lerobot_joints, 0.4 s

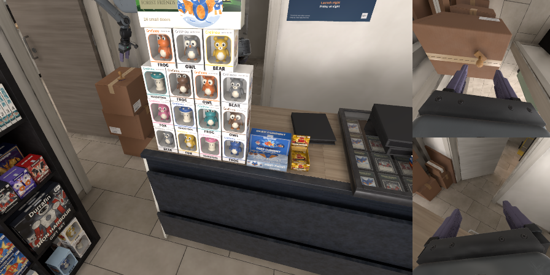R joints -32 1 48 107 -67 -18 162, 284 -401 266, 70 25 -66, 57 -76 31, 94. L joints 69 63 -121 88 -49 -26 -155, 357 523 214, 1 33 -94, -100 3 0, 59. Torso joints 771. Base. Camera -1268 -753 862, 75 29 -60, 32 -94 -5
{"right_j1.pos": -31.6, "right_j2.pos": 1.1, "right_j3.pos": 47.7, "right_j4.pos": 107.3, "right_j5.pos": -66.9, "right_j6.pos": -18.4, "right_j7.pos": 162.1, "right_grip.pos": 100, "left_j1.pos": 69.1, "left_j2.pos": 62.6, "left_j3.pos": -120.6, "left_j4.pos": 88.1, "left_j5.pos": -48.6, "left_j6.pos": -25.6, "left_j7.pos": -154.9, "left_grip.pos": 63, "t1.pos": 771.3, "forward.pos": 0.0, "left.pos": 0.0, "turn_left.pos": 0.0}

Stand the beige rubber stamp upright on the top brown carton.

{"done": true}
